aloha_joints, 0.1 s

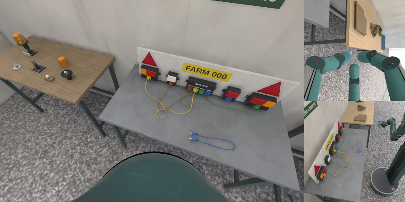R joints 102 22 93 39 -97 11, 88 -569 282, 25 -87 -43, -58 -49 65, 15, tips 0 -16 153, 13 8 153, -14 8 152. Torso joints 835. Base. Camera 100 4 900, 59 3 -81, 5 -100 0
[1.788, 0.388, 1.626, 0.686, -1.692, 0.200, 0.10, 0.000, -0.016, 0.153, 0.013, 0.008, 0.153, -0.014, 0.008, 0.152, 0.835, 0.000, 0.000, 0.000]

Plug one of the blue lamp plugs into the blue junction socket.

[1.777, 0.384, 1.632, 0.678, -1.687, 0.209, 0.10, 0.000, -0.016, 0.153, 0.014, 0.007, 0.153, -0.014, 0.008, 0.153, 0.835, 0.003, 0.000, 0.001]
